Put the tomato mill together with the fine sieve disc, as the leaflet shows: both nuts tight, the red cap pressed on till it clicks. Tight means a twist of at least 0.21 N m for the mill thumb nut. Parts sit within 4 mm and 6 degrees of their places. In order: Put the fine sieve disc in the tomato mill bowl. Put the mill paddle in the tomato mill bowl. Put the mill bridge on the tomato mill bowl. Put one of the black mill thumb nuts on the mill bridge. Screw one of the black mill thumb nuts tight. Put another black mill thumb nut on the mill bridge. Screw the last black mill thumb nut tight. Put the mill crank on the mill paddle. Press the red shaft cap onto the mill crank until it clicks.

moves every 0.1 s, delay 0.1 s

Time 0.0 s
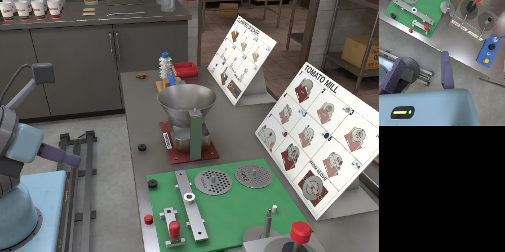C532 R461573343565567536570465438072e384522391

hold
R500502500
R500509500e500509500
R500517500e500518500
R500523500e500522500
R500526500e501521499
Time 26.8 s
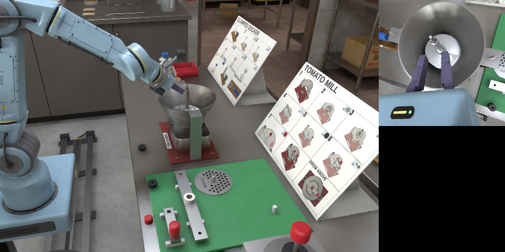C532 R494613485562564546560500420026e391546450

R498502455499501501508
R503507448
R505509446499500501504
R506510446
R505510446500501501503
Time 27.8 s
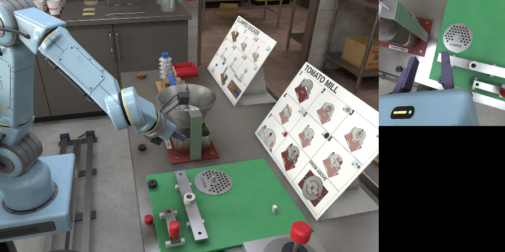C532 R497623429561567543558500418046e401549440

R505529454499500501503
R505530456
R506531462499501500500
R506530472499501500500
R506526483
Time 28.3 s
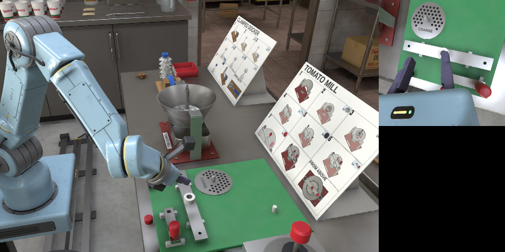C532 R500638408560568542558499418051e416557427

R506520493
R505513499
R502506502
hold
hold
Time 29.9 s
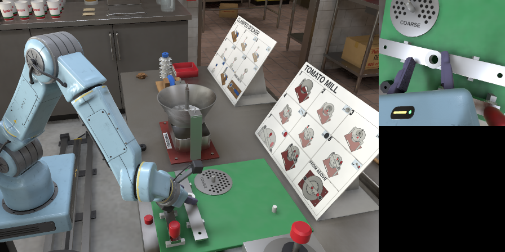C532 R505656408559569542558499419051e428564422

R500500500
hold
hold
hold
hold
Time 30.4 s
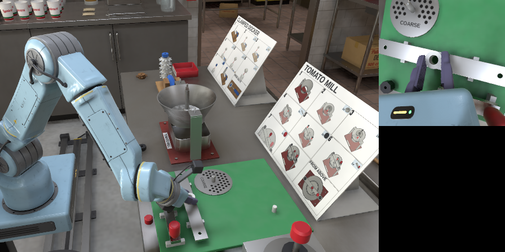C532 R505655408559569542558499419028e428564422

hold
R500495500500500500490
R500489500
R499479502
R499471505
R498463511
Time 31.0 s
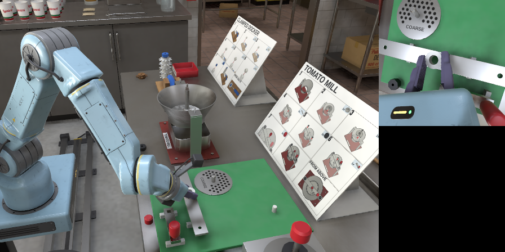C532 R505651409559569542558499419028e425562424

R498459517
R497455522
R496455525
R496455526
R496455526
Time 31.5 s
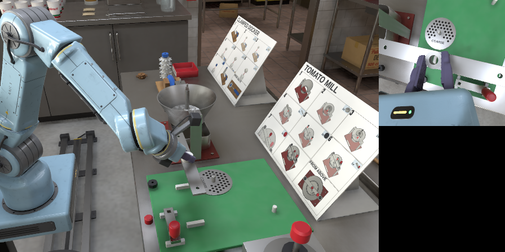C532 R503626420559569542558499419028e412553434

R497455526501500500500
R496456527
R496463530
R495470535
R494481541
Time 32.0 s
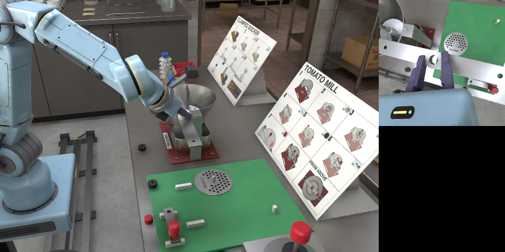C532 R500604435559569542558500418028e398548442

R493490546
R493496549
R493498551
R493500551
R493500551
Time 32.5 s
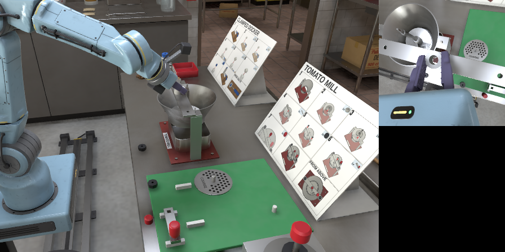C532 R497600461560568542558500418028e388546447

R493501551
R494502548
R496505540
R499508530
R502508518
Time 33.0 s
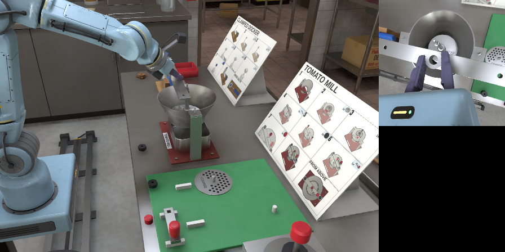C532 R494602486559568542558500418028e386545450

R503507509
hold
hold
hold
hold
R506500501
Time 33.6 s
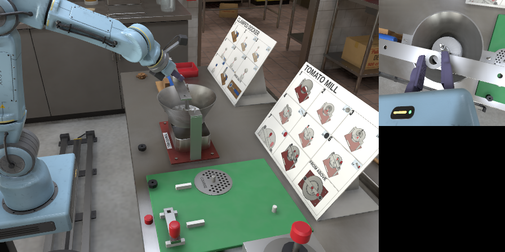C532 R495605489559568543558500419028e388546451

R512501503
R517504504
R517505504500501499500
R512510502
R504513501
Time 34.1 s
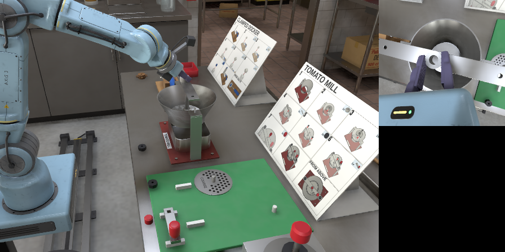C532 R501606491560568542558500418028e395547452

R500511500
R500508500
R500505500
hold
hold
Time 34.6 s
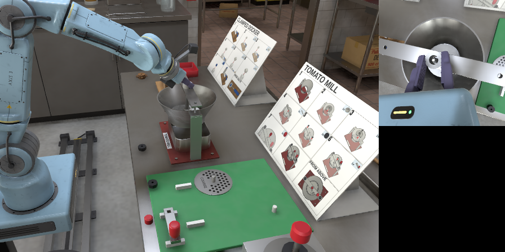C532 R502612491560568542557500418028e398548453

hold
R499500500
R499503500500499500500
R499505500
R500506500
R500505500
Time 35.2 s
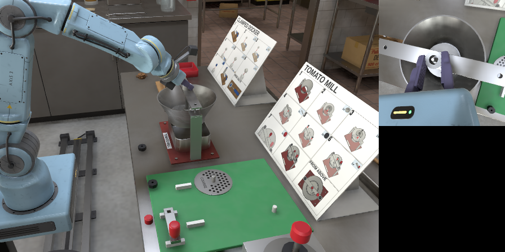C532 R502613491560568542558500418028e398548453

R500505500
R499505500
R499505500
R500506500
R500506500
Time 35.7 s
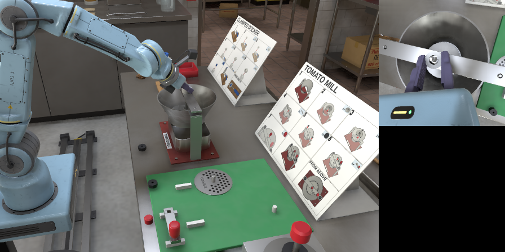C532 R502616491560568542558500418028e399548453

R500505500
R500505500
R500504500
hold
R500503500
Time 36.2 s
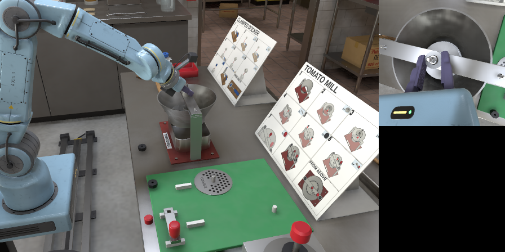C532 R502618491560568542558500418028e400548453

hold
R500500500
hold
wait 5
R500500500499500500511
hold
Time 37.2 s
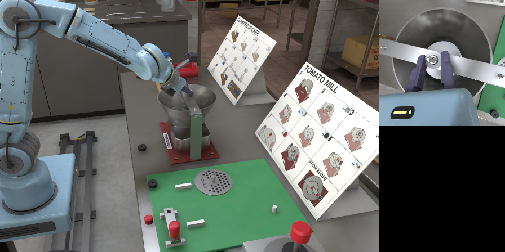C532 R502618491560568542558500418028e400548453

hold
hold
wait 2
R501500499
hold
hold
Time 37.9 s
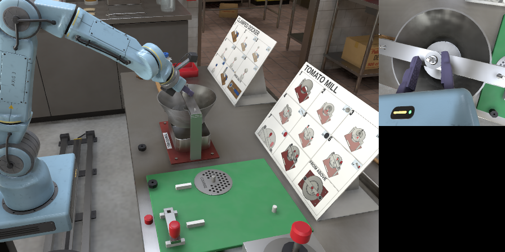C532 R502618491560568542558499418039e400548453

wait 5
R498496499
R496490498
R493481496
R489475494500498501500
R483471494498490502500
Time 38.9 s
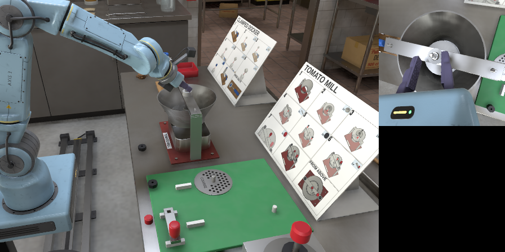C532 R500612490560568542558499419039e397548452

R477472494497481503500
R472480496494472505500
R468487498493465505500
R464494498491459505500
R458498496489454504500
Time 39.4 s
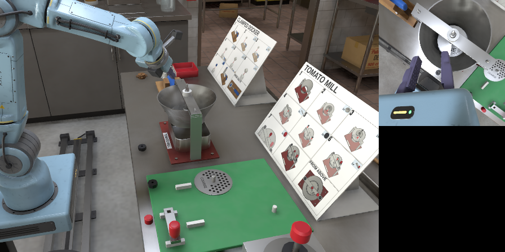C532 R485601487531576556589497454039e390546450

R457502496488452503500
R457506495487450501500
R463513494487448499500
R472521494488449496500
R482530495489449494500
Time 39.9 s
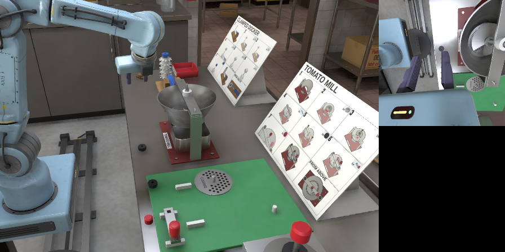C532 R464605484484590541590497543039e393547450

R488538496491449492500
R493543496492448490500
R495543496494449489500
R496542497496449488500
R497542498499449487500
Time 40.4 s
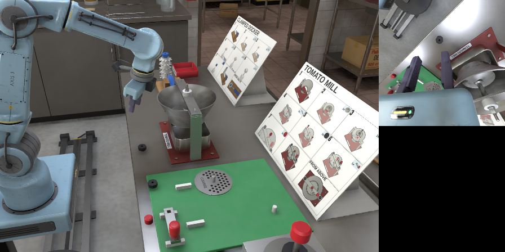C532 R459626482479598507518497598039e398548453

R497542499501451487500
R498541500502456488500
R498540500503463491500
R498536500503473494500
R499527500502485496500
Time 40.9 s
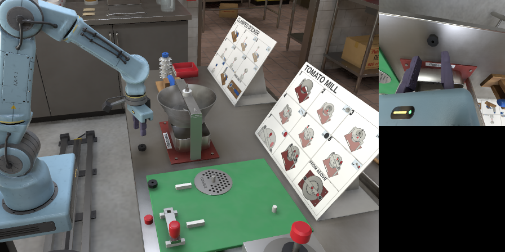C532 R458648481498600500441499581039e400548454

R499518500501494497500
R500510500
hold
hold
R500500500
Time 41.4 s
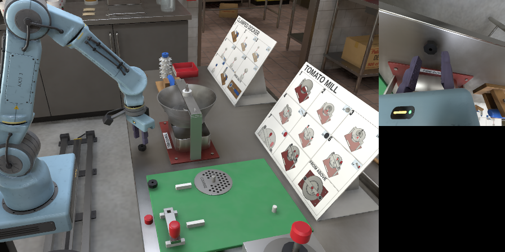C532 R458655481501600501434500575039e403549454

hold
R500501500500501500500
R501501500500504500500
R502503499500508500500
R503505499500512500500
R503507499500514500500
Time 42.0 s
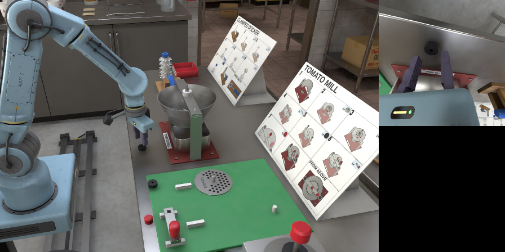C532 R459656481501600501440500580039e404550455

R503509499500513500500
R503512499500510500500
R502515498500506500500
R501514498
R500509499
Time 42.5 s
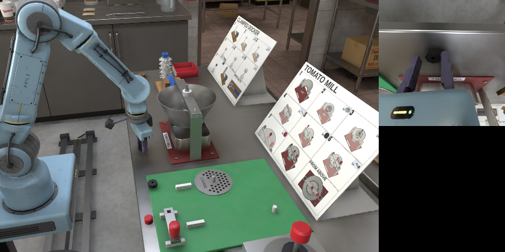C532 R460662480501600501455500590039e409551456

hold
R500501500
R501500500500500500479
hold
hold
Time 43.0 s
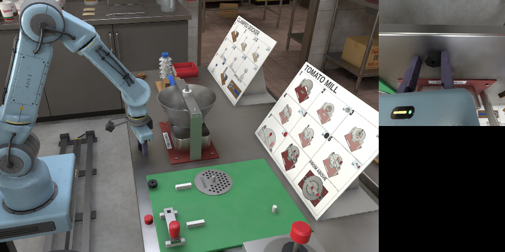C532 R460664480501600501456500590035e411552456

hold
hold
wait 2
R500500500500500500490
hold
hold
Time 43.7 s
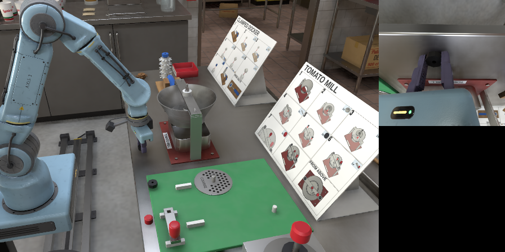C532 R460664480501600501456500590025e411552456

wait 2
R500495500
R500489500
R499479500
R500469500
R500459500
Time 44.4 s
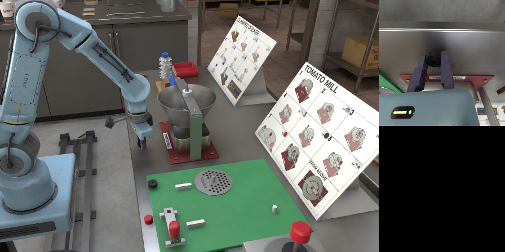C532 R460661480501600501456500590025e407551456

R500452500
R501450501500499501500
R503449503500496501500
R507453508500489500500
R511456514500481500500
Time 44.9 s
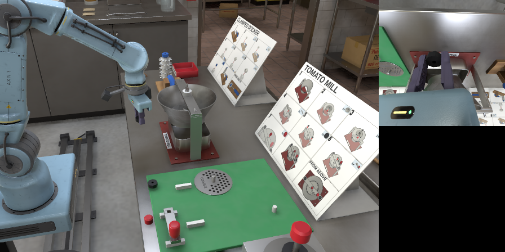C532 R461634481501600501454500589025e393547453

R517461522500471500500
R522468528500464500500
R526475533500460500500
R528483537500459500500
R531490540500458500500
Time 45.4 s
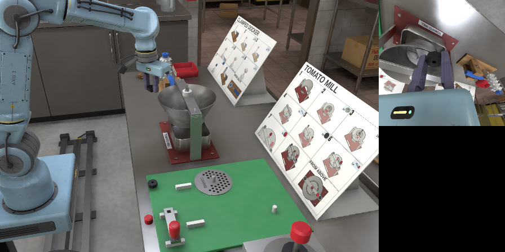C532 R470614493501600501414501551025e398548455

R532495540500458500500
R531497539501460500500
R527499536501465500500
R521504527500473500500
R515508520500480500500
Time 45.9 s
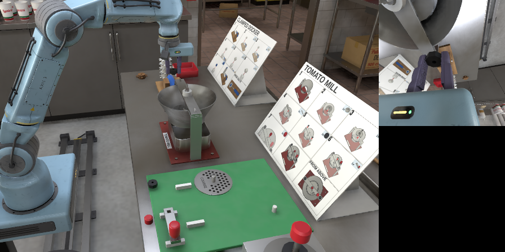C532 R484610512501600501401501486025e420558464

R508510510501490500500
R503509504501496500500
R500506500
hold
hold
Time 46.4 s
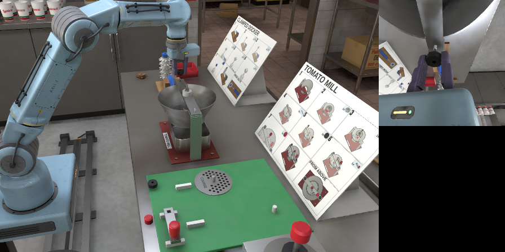C532 R490614519500600502408501461025e426562467

hold
hold
R500502500
R501505500
R501506500500500499500
R501506500
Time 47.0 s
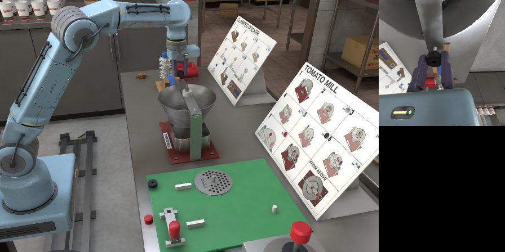C532 R490615519500600502408501461025e426562467

R500505500
R500506500
R500506500
R500506500
R500505500
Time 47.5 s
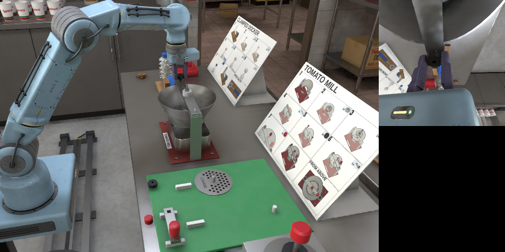C532 R490618519501600502408502461025e427562466

R500502500500500500500
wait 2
R500501502499518500500
R500500504499536500500
R500500505499547500500
R501500506499552500500
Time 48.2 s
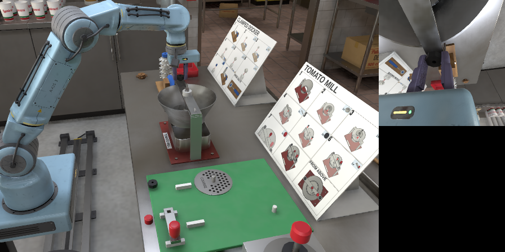C532 R490619519501600501402501478025e426562468

R502500505500554500500e500502509
R503500505500554499500e500502508
R504500504500554499500
R505500503500554500500
R506500502500554500500
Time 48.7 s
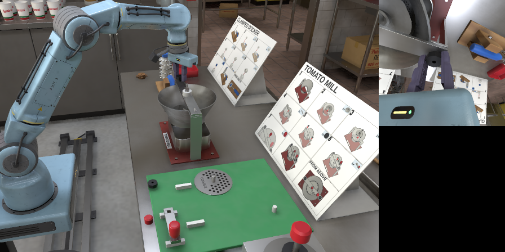C532 R490619522501600501426500567025e425563473

R506500501500553499500
R506500500500554499500
R506500499500555500500
R506500497500555500500
R505500496500556499500
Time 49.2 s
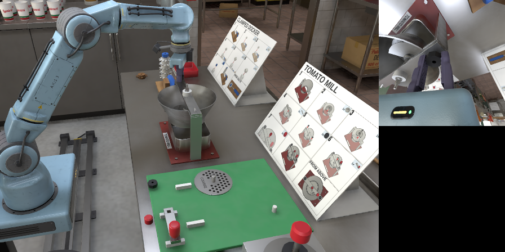C532 R493619523501600501519499598025e425564479

R504500495500557499500
R503500494500556500500
R502500494500555500500
R501500494500556499500
R499500494500556499500
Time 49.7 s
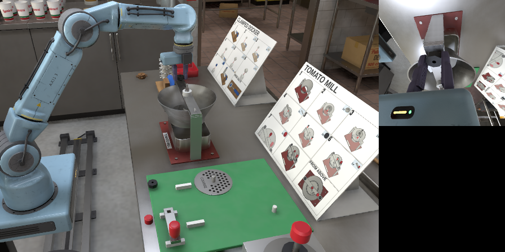C532 R496619520501600500597499523025e423565483

R498500494500556499500
R497500495500551499500
R497499496500545499500
R497499497500534499500
R498499498500522499510
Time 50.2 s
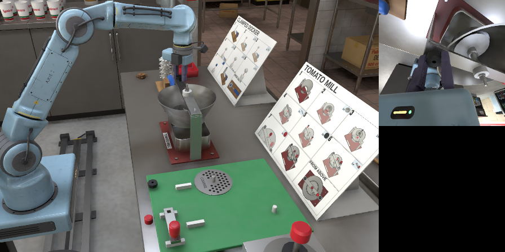C532 R495619518501600500574500433025e419565487

R499499499500511500508
hold
hold
hold
R501501500500491499500
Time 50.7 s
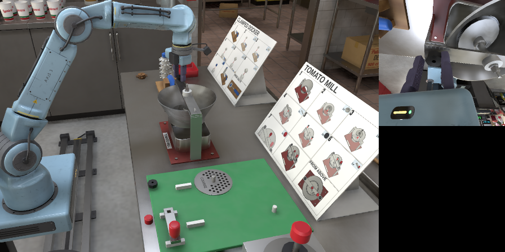C532 R495619517501600501558500418033e418565488

R504501500500478500500
R506500502500464500500
R506500504500453500500
R503500506500448500500
R502500507499446500500
